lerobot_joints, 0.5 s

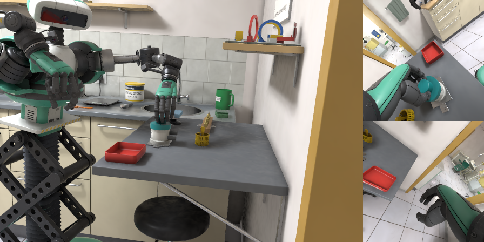R joints 56 129 -39 129 112 -50 13, 365 -412 190, 0 0 -100, 100 0 0, 28, tips 15 26 124, 24 68 125, 6 68 125, -10 40 66, -21 39 60. L joints 106 34 -96 94 113 -55 -27, 496 -10 98, 0 0 -100, -16 99 0, 31, tips 16 -25 124, 22 -72 126, 3 -72 126, -12 -65 122, -27 -66 110. Torso joints 242. Base. Camera 893 -1155 348, -26 94 -21, 96 28 6
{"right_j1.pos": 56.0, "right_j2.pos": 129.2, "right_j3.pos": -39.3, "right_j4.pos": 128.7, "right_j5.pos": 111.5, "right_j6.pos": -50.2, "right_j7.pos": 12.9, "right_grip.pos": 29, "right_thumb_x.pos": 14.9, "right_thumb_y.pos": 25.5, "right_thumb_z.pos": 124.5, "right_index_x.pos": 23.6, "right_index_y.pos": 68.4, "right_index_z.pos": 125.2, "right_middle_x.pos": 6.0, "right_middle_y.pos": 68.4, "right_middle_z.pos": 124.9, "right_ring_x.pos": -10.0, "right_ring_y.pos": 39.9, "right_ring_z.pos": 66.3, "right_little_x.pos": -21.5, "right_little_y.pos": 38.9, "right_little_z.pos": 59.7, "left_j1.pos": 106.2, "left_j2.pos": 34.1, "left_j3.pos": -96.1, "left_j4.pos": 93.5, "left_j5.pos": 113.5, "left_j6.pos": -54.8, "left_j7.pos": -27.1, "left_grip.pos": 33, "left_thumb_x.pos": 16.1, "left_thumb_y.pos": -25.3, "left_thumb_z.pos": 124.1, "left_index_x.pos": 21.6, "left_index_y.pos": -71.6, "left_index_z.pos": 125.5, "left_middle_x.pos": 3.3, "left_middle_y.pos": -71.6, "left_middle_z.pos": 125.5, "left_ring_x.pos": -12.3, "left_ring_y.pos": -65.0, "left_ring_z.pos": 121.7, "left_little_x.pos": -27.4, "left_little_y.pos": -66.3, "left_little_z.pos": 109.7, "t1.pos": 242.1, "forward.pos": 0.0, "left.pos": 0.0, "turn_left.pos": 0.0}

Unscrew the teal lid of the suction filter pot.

{"right_j1.pos": 55.8, "right_j2.pos": 129.2, "right_j3.pos": -39.1, "right_j4.pos": 128.8, "right_j5.pos": 111.3, "right_j6.pos": -50.2, "right_j7.pos": 13.1, "right_grip.pos": 29, "right_thumb_x.pos": 15.1, "right_thumb_y.pos": 25.8, "right_thumb_z.pos": 124.5, "right_index_x.pos": 23.6, "right_index_y.pos": 67.7, "right_index_z.pos": 125.2, "right_middle_x.pos": 5.9, "right_middle_y.pos": 68.6, "right_middle_z.pos": 125.0, "right_ring_x.pos": -10.1, "right_ring_y.pos": 39.8, "right_ring_z.pos": 66.2, "right_little_x.pos": -21.5, "right_little_y.pos": 38.8, "right_little_z.pos": 59.1, "left_j1.pos": 121.6, "left_j2.pos": 31.5, "left_j3.pos": -110.4, "left_j4.pos": 109.5, "left_j5.pos": 76.7, "left_j6.pos": -52.5, "left_j7.pos": 56.8, "left_grip.pos": 17, "left_thumb_x.pos": 16.9, "left_thumb_y.pos": -50.1, "left_thumb_z.pos": 116.2, "left_index_x.pos": 20.7, "left_index_y.pos": -56.0, "left_index_z.pos": 121.4, "left_middle_x.pos": 4.1, "left_middle_y.pos": -62.4, "left_middle_z.pos": 123.0, "left_ring_x.pos": -12.3, "left_ring_y.pos": -65.3, "left_ring_z.pos": 121.8, "left_little_x.pos": -27.3, "left_little_y.pos": -67.0, "left_little_z.pos": 109.6, "t1.pos": 242.3, "forward.pos": -0.1, "left.pos": 0.1, "turn_left.pos": 0.0}
